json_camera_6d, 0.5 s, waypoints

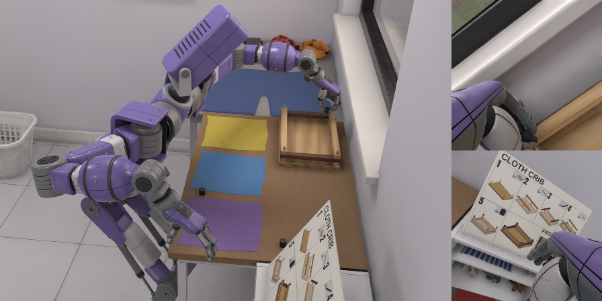R -88 243 1496, -3 85 53, 94 20 -26, 96, tips 15 -12 123, 21 106 124, 4 106 125, -13 107 122. L 408 -164 2338, -4 85 53, -99 -8 7, 12, tips 15 -31 124, 23 -56 125, 6 -60 125, -10 -43 56. Base. Camera 1209, 3 -85 -53
{"right": {"position": [-0.088, 0.243, 1.496], "rotation": [0.332, -0.492, 0.805, 0.943, 0.205, -0.264], "gripper": 0.096, "thumb": [0.015, -0.012, 0.123], "index": [0.021, 0.106, 0.124], "middle": [0.004, 0.106, 0.125], "ring": [-0.013, 0.107, 0.122]}, "left": {"position": [0.408, -0.164, 2.338], "rotation": [-0.100, 0.524, -0.846, -0.994, -0.085, 0.066], "gripper": 0.012, "thumb": [0.015, -0.031, 0.124], "index": [0.023, -0.056, 0.125], "middle": [0.006, -0.060, 0.125], "ring": [-0.010, -0.043, 0.056]}, "base": [0.000, 0.000, 0.000]}

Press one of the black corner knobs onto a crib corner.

{"right": {"position": [-0.088, 0.243, 1.496], "rotation": [0.332, -0.491, 0.805, 0.942, 0.205, -0.264], "gripper": 0.096, "thumb": [0.015, -0.012, 0.123], "index": [0.021, 0.106, 0.124], "middle": [0.004, 0.106, 0.125], "ring": [-0.013, 0.107, 0.122]}, "left": {"position": [0.434, -0.195, 2.404], "rotation": [-0.053, 0.534, -0.844, -0.998, -0.053, 0.029], "gripper": 0.000, "thumb": [0.016, -0.048, 0.118], "index": [0.022, -0.049, 0.122], "middle": [0.006, -0.051, 0.121], "ring": [-0.010, -0.043, 0.056]}, "base": [0.000, 0.000, 0.000]}
